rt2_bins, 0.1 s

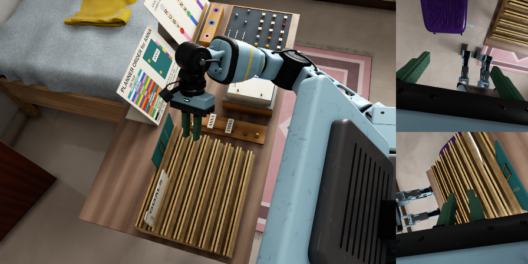R 549 -192 244, -8 60 -80, 95 -21 -25, 22. L 370 224 389, 0 0 -100, 0 -100 0, 110. Base. Camera 356 151 1036, 20 -40 -89, -95 -29 -9

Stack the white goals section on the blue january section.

0 138 147 128 119 118 139 204 128 128 128 128 128 128 0 128 128 128
